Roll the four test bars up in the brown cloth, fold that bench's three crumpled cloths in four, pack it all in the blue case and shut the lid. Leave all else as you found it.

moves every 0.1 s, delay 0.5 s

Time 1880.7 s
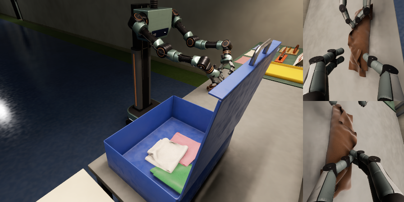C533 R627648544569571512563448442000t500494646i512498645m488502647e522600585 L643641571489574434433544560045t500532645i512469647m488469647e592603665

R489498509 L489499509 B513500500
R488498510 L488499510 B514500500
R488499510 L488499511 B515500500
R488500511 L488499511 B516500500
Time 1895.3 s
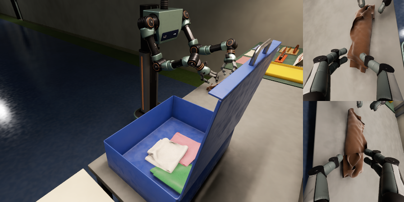C533 R611646547570571510562446443051t500465646i512534647m488533647e514631592 L647640570484578439430534563030t500524646i512476647m488478646e601619657

R503504498
R504501496
R504500496
R503499496
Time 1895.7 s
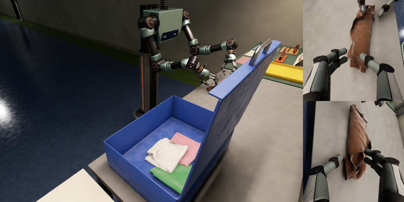C533 R611650547571570509562445444051t500465646i512534647m488533647e512632593 L647640570484578439430534563030t500524646i512476647m488478646e601619657

R503498497
R503496497501500501500
R502493498502500502500
R501492498503500503500
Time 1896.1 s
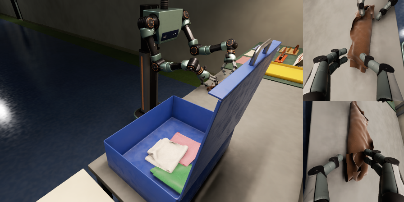C533 R612652546571570509561444444051t500465646i512534647m488533647e513632592 L647640570484578439430534563030t500524646i512476647m488478646e601619657

R501492499503500504500
hold
R500497501
hold
